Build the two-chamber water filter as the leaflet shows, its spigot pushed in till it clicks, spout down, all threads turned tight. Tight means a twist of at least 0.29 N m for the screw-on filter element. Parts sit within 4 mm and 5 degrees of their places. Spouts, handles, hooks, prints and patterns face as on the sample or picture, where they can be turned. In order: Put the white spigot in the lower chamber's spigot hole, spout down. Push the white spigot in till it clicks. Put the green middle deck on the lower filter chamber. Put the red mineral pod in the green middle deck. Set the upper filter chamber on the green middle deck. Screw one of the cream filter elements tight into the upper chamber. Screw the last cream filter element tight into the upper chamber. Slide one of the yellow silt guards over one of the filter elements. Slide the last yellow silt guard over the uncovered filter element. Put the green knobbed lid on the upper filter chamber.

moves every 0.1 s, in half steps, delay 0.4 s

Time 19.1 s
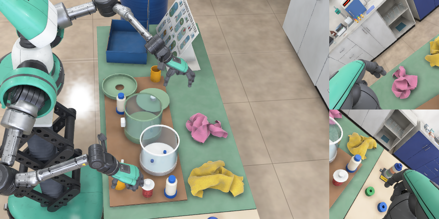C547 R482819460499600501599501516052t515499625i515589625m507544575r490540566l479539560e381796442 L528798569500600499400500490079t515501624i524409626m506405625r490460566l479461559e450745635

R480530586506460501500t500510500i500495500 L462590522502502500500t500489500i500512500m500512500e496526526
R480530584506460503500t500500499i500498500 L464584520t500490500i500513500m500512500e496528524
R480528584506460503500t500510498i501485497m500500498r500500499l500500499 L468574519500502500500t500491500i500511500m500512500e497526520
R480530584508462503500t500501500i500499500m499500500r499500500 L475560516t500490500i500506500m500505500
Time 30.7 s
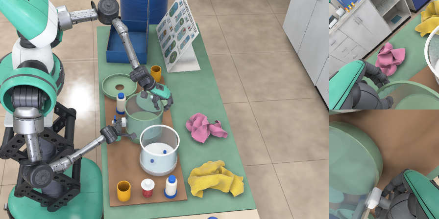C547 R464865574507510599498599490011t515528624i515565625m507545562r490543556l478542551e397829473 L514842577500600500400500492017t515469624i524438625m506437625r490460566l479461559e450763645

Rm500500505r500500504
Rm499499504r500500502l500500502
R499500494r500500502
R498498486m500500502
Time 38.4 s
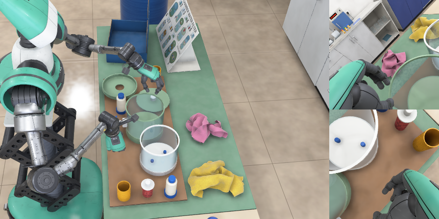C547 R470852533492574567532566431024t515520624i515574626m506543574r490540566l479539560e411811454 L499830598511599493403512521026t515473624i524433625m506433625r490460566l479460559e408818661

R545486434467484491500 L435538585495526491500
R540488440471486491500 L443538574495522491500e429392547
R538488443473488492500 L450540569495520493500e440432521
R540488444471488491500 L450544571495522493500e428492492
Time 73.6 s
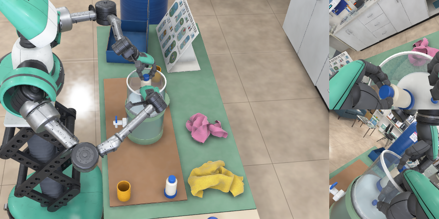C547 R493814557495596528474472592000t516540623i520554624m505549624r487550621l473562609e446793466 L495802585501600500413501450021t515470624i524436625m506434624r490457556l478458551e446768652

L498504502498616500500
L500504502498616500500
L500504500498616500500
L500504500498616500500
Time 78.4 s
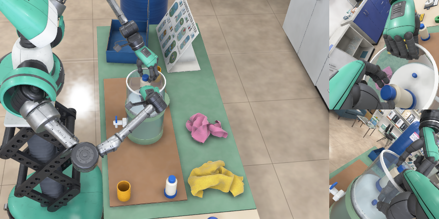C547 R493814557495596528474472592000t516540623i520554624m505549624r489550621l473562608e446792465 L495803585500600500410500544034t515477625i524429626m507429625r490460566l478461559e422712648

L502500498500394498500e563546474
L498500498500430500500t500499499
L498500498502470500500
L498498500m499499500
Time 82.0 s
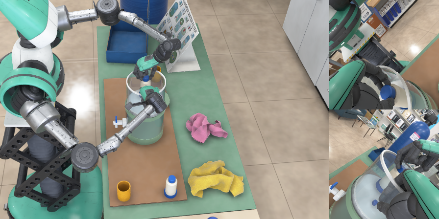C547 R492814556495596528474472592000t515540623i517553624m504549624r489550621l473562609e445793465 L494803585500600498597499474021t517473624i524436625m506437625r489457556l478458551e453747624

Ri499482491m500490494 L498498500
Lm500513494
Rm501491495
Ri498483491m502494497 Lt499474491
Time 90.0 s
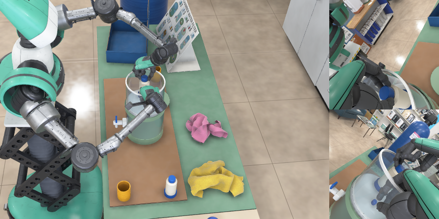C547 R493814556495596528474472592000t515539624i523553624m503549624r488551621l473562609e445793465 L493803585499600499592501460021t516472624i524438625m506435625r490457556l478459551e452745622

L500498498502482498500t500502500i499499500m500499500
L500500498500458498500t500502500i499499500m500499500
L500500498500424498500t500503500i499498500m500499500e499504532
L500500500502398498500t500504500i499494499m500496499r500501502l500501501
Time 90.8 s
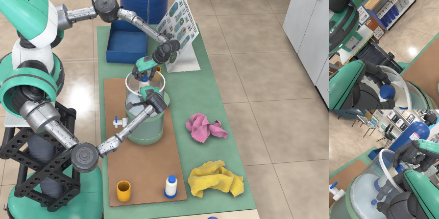C547 R493814556495596528474472592000t515539624i523553624m503549624r488551621l473562609e445792465 L493803584500600500600500508030t516477624i524432626m506431625r490457556l478459551e452746628

L500498502500386498500l501500504
L500498500500386498500i500501500r500500502e436474591
L498498500500386498500r500500502
L498498500499388496500l500500501e434448558
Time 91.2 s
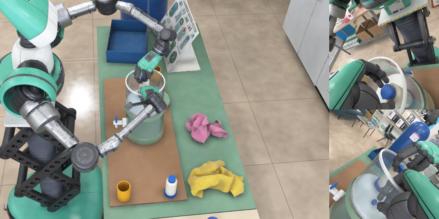C547 R493814557495596528474472592000t515539624i522553624m503549624r488551621l473562609e446793465 L493804584500600500564500577034t516477624i524428625m506429625r490459561l479461556e446750649

L498498502499392496500r499500502
L498498502498398498500e447412503
L498498500500408498500
L498498500502414498500r500501501
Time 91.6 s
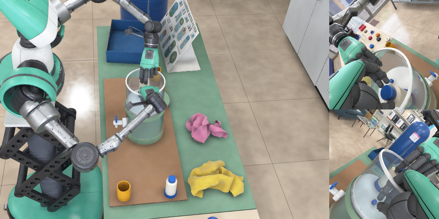C547 R493814557495596528474472592000t515539624i522554624m503549624r488551621l473562609e446793465 L494803584500600501490499600034t515477624i524429625m506429625r490459564l479461559e434743664

L500496500500420498500e464370395
L500496502500428498500e469394394
L500498502500434500500e480434414
L500500502502434500500e492466438
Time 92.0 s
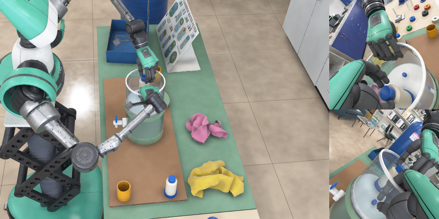C547 R493814557495596528474472592000t515539624i522554624m503549624r488551621l473562609e446793465 L493803584500600500431500572034t515477624i524429625m506429625r490459565l479461560e425723660

L502500502500420500500e509490459
L502498500500402500500e532514477
Rt503534482i498479489 L500500498500388498500e557536483
L500498498500388498500e567548474
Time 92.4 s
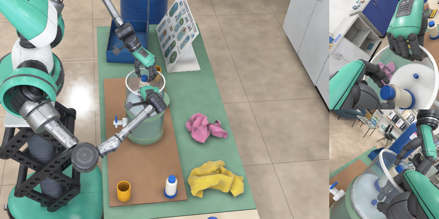C547 R492814556495596528474472592000t515539624i522554624m503549624r488551621l473562609e446793465 L493803584500600500405500532034t515477624i524429625m506429625r490460566l479461560e421708642

L498500498500420498500
hold
L498500500500492502500
hold
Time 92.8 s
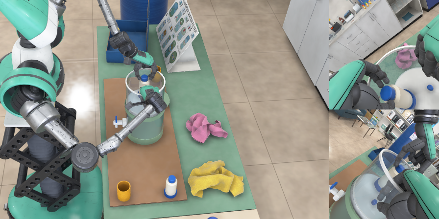C547 R492814557495596528474472592000t515540623i520554624m503549624r488551621l473562609e446793465 L494803585501600500407501462034t515477624i524429625m506429625r490460566l479461560e429713638

hold
Lt500496500i500504500m500504500
L500498498500504500500m500505500
L500498498500514500500t499496500i500505500m500505500
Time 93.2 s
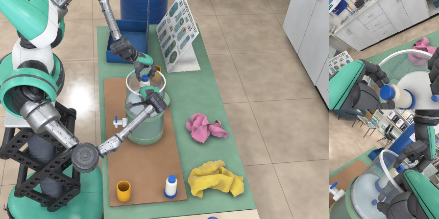C547 R493814556495596528474472592000t515540623i520554624m503549624r488551621l473562609e446793465 L493803585500600500415500448034t515477624i524429625m506429625r490460566l479461560e432714635

L498500500500530500500t499497500i500505500m500505500
L498500502500562500500t500499500i500505500m501500500e493530578
L498500500500592502500t500493498i499503499m500504498
L498502502500608502500t502476492i498510496m500511495r500500497l500500498e484570623
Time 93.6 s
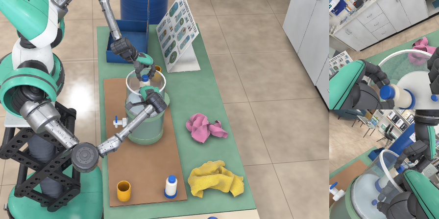C547 R493814556495596528474472592000t515540623i520554624m503549624r488551621l473562609e446793465 L494803584500600500413500451026t515474624i524433625m506433626r490460566l479461560e432715636

L498502502498610500500t503462483i497517493m499519491l501500497
L498500500498602500500t503463483i498518493r500500497
L500500498498592500500r500500497l501499497
L501500496500586500500t503463483m500519491e502578547
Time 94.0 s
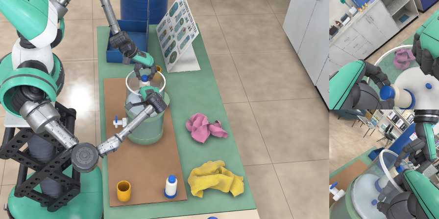C547 R493814556495596528474472592000t515540623i520554624m503549624r488551621l473562609e445793465 L493803584499600501400499505023t516472624i523435625m506434625r490460565l479461559e429723654

L501500496500586500500t502470488i497514496m500516494r500500497l500500498e516606541
L498500498500588500500r500499497l500500498e524614526
L498500498498594502500t503468486i497514495m499516493l500500498
L498502498500602502500t503468487i498514495m499516493r500499497l500499498
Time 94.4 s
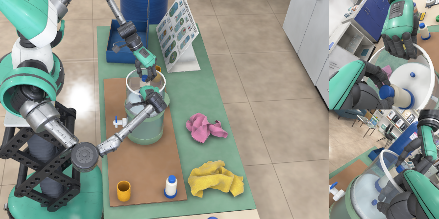C547 R493814556495596528474472592000t515539624i520553624m503549624r488551621l473562609e445793465 L493803584500600500424500565021t516471624i524436625m506435625r490460561l479460555e427736667

L499502496500610502500t502472489i499512496m499514494l500499498
L497502495500614500500t501473490r500499498l500499498
L497502495500616502500t501474490i499511496m500512495
L497500495502616502500r500498499l500499499e564512403
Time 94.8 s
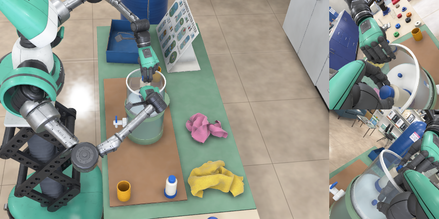C547 R493814556495596528474472592000t515539624i520553624m503549624r488550621l473562609e445792465 L494803585500600500478500598021t516472624i523436625m506435625r490459558l478460553e433754669

L497500493502616502500t500474491e558494394
L497500493502616500500
L497500495502616500500t500473490e540488393
L497500495502614500500e528480401
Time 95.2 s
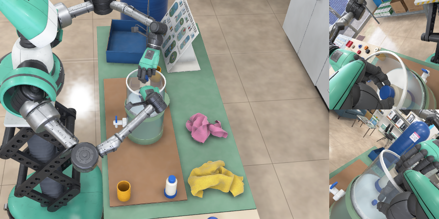C547 R493814556495596528474472592000t515539624i520553624m503549624r488550621l473562609e445792465 L494803585500600500553500585021t517472624i524436625m506435625r490458556l478458551e445760654

L497500495504614501500e514442405
Re500500500 L498498498504614501500t500470488i497513496m499514494e501418409
L500496500504596501500t499469487i497514495e494426428
L498498500504554501500t499469487m499515494
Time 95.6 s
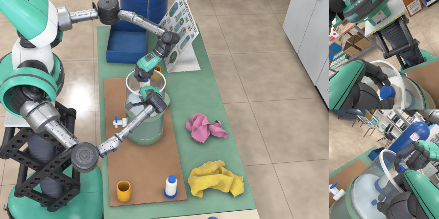C547 R493814556495596528474472592000t515539624i520553624m503549624r488551621l473562609e445793465 L494803585501600498598500522021t517472624i524436625m506435625r490457556l478458551e453758635

hold
Lm500515493
hold
hold
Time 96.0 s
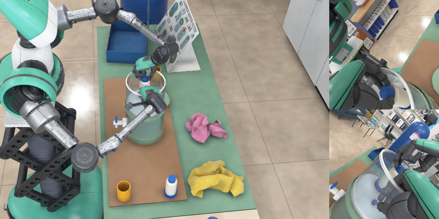C547 R492814556495596528474472592000t515539624i520553624m503549624r488551621l473562609e446793465 L493804584500600499592500462021t517471623i524435625m506435625r490457556l478458551e452745623

Lt499476491i498512496m500512495
L498498498502496498500t499491498i499504499m500505499
L498498498502486498500t500501500i500499500m499500500
L498498498502472500500t500501500i500499500m500499500
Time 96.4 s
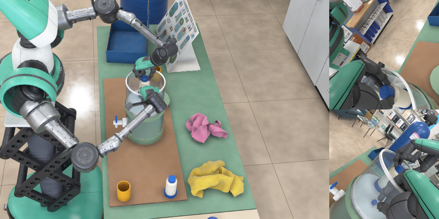C547 R493814556495596528474472592000t515539624i520553624m503549624r488551621l473562609e446793465 L493804585500600499592500461021t517471623i524435625m506435625r490457556l478458551e452745622

L500498498502438500500t500501500i500498500m500499500e499504518
L500500500502406498500t500502500i500498500m500498500
L500500502500390498500t500504500i500497500m500496500
L498500502500386500500
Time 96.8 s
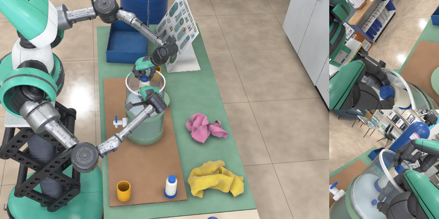C547 R493814556495596528474472592000t515539624i520553624m503549624r488551621l473562609e446793465 L493804584500600499595500470025t517473624i524433625m506433625r490457556l478458551e452746623

L498498502500386500500i500499500e470516609
L498498500500386500500t499501500r500501502l500500503e461520613
L498498502500386498500r500504504l501502505
L498498502500386498500r500503503
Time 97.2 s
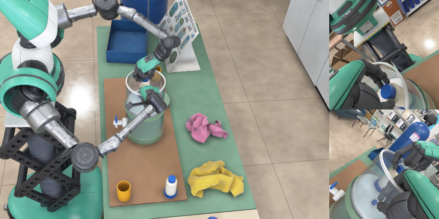C547 R493814557495596528474472592000t515540623i520553624m503549624r488551621l473562609e446792465 L493804584500600500592500538032t517477624i524430625m506430625r490457556l478458551e451747636

L498498502498386498500r500501502e435472585
L498498500498386498500r500500502l500500501
L498498500498390498500t499500500i500499500l500500502e438438543
L498498500500394498500r500500502
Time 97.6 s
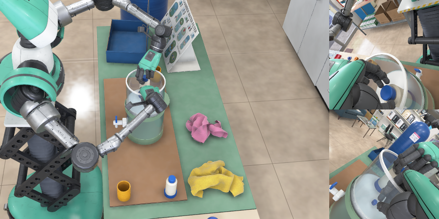C547 R493814557495596528474472592000t515540623i520553624m503549624r488551621l473562609e446793465 L494804585500600501537499593033t516478624i524430625m506429625r490460559l478460555e442748656

L498498500500404498500r500500502e452400486
L498498500500412498500r500500502l500500501
L498498500500418498500r500500502l500500501e463368407
Rt502533483i499479488m501492496r500495497 L500496502500424498500r500500502e465380389
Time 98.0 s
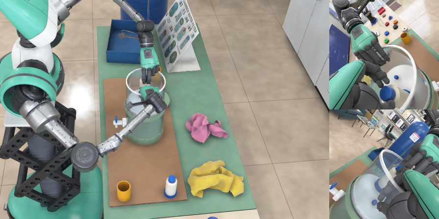C547 R493814557495596528474472592000t515540623i520553624m503549624r488551621l473562609e445792465 L494804585500600500462499592034t516478624i524429625m506429625r490460561l478460557e430737665

L500496502500430500500r500500502e473416402
L500498502500434500500r500499502l501501501e486454427
L500500502502424500500e504480452
L500500500500406500500e527506472
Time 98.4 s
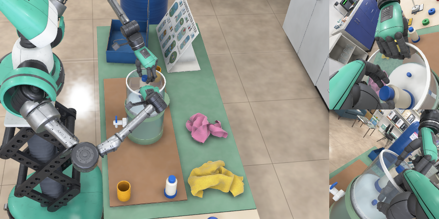C547 R493814557495596528474472592000t515540624i520553624m503549624r488551621l473562609e446792465 L493804584500600500417500556034t515478624i524429625m506429625r490460564l478460558e422713651

L502498498500392498500e552530482
L503500496500386498500e566548478
L498500498500408498500e555542473
L496500497500450500500
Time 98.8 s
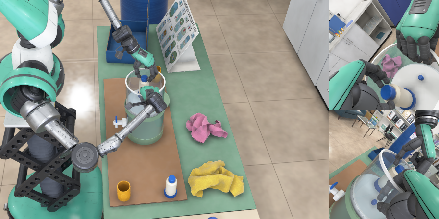C547 R493814557495596528474472592000t515539624i522553624m502549624r487551621l473562609e446792465 L493803585500600500400500506034t515478624i524429625m506429625r490460566l479461559e423708640

hold
hold
hold
hold
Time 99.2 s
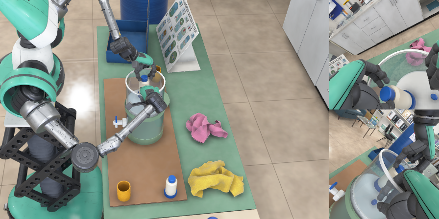C547 R493814556495596528474472592000t515539624i522553624m502549624r487551621l473562609e446793465 L494803584501600500414501448034t515478624i524429625m506429625r490459566l479461559e432715636

Rm503491495
L500500500t500496501i500505500m500505500
L500502500500502500500t500491501
L500502500500510500500t500496500i500505500m500505500
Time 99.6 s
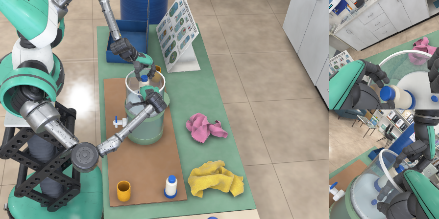C547 R493814557495596528474472592000t515539624i522553624m502549624r487551621l473562609e446793465 L493803584500600500415500448034t515478624i524429625m506429625r490459566l479461559e432715636

L500500500500520500500t500501500i500505500m500505500
L500502502500546502500t501484495i499507498m500508497r500500499l500500499e492514551
L498502502500580502500t502468489i498513496m500513494r500500497l500500497e487534593
L498502500500604502500t502466486i498512495m500513493e484562621
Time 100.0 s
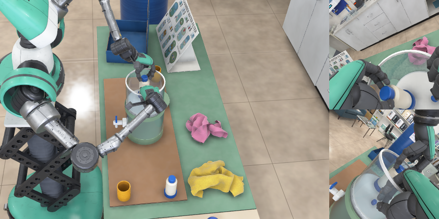C547 R493814557495596528474472592000t516539624i522553624m507549624r487551621l473562609e446793465 L493804584500600500413500450025t515474625i524434625m506433626r490459566l479461559e432715636

L498500502498612500500t502464485i497515495m499515493r500500497l501500497
L500500502498608500500t502462482i497517493m499518491r500500497l501499498
L500500500498598500500t502464483l501499498
L501500496498590500500t501467486i498516494m500516493r499500497l500500498e498570552
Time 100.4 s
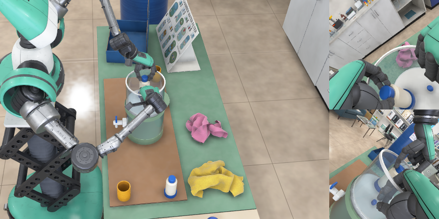C547 R493814556495596528474472592000t516539624i522553624m507549624r487551621l473562609e445792465 L493804584499600501400499496021t517472624i524436625m506435625r491460564l479461557e430721652

L501500496498588500500t500468486l500500498e511594544
L501500496498588500500t500469487i498514495m501515494r500499497l500500498e523612530
L500502498498592500500t500471489i498513496m501514495l500499498e533612511
L500502498500600502500t500472489i498512496m500513494r500499498
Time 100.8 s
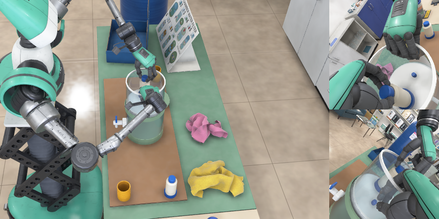C547 R493814556495596528474472592000t516539624i522553624m507549624r487551621l473562609e445792465 L493804584500600501421499561020t517471624i524436625m505435625r490460560l479460554e427734666

Rt502534482m498491494 L498502498500608502500t499474490i498511496m500512495r499499498
L499502496500614502500t498475491l500499499
L497502493500610502500t497474490r500499499e558524428
L497500493500574502500t495471489i498514496m500512495r500499499
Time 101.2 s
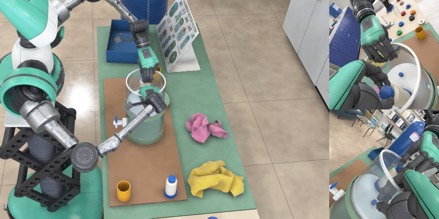C547 R493814556495596528474472592000t516539624i522553624m507549624r488550621l473562609e445792465 L494804585501600501473500596021t517471624i524436625m506435625r490459557l479459552e433754669

L495500495t492469487i498515495
Lt490470487
Lt489470488i498514495r500499500
Lt488471488
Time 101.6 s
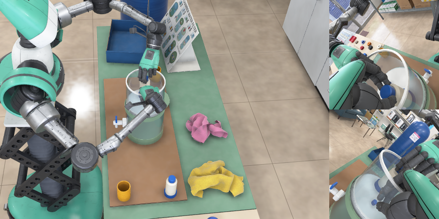C547 R493814556495596528474472592000t516539624i522553624m505549624r488550621l473562609e445792465 L494804585501600500539500592020t523471624i524435625m506437624r490458556l478458551e443759658

hold
Lt495485496i499507498m500505498
L496500497500500500500t501500500i501500500m501500500r500501500
L496500497500494500500t500501500i500499500m500499500
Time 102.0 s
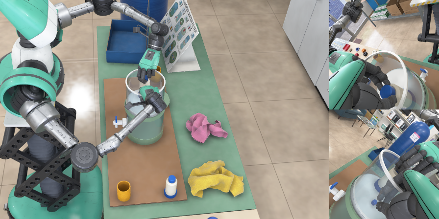C547 R492814556495596528474472592000t516539624i522553624m505549624r488550621l473562609e445792465 L494804585501600500540500591020t523471624i524436625m505437624r490457556l478458551e443760658

L496500497500484500500t499501500i500498500m500498500
L498500500502460500500t498501500i500498500m500497500
L500500500502430500500t499501499i500497500m500497500e464484545
L500500500500408500500t496504499i500496500m500494500r500500503l500501503
L498498500498400500500t493504500m500495501r500501504e449462550
L498498500498400498500t491503501m501496501r500503504l501502506
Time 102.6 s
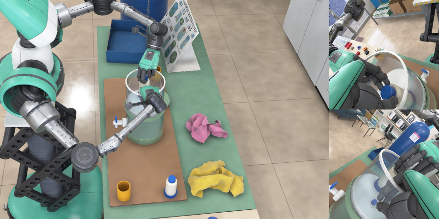C547 R493814556495596528474472592000t516539624i522553624m505549624r487551621l473562609e445792465 L493804584501600500533500594025t524475624i524434625m505436624r490458556l478458551e441759661

L498496500498404498500t495501501i500499501r500501505
L498500500500408500500t498499500m501499500r500500504l500500503
L498498500500408500500i500499500m500499500r500499503l500500502
L500498498500406500500r500500502l500500502e506454477
